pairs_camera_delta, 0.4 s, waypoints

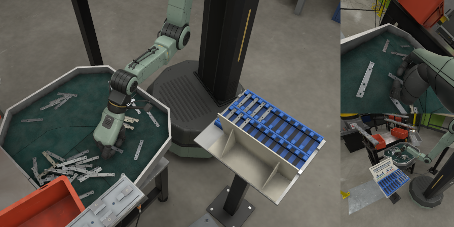R -197 130 1154, -1 61 80, -51 68 -52, 5, tips 23 38 127, 24 73 129, 8 52 86, -13 48 77. Base. Camera 1010, -1 -58 -81

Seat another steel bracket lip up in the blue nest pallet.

position x=-5 y=-1 z=+2 rotation rx=+0.0 ry=+0.0 rz=+0.1 grip=+1 thumb thumb_x=-1 thumb_y=+0 thumb_z=+2 index index_x=-1 index_y=+0 index_z=+2 middle middle_x=+0 middle_y=+0 middle_z=+2 ring ring_x=+0 ring_y=+0 ring_z=+2 | base forward=+0 left=+0 turn_left=+0.0
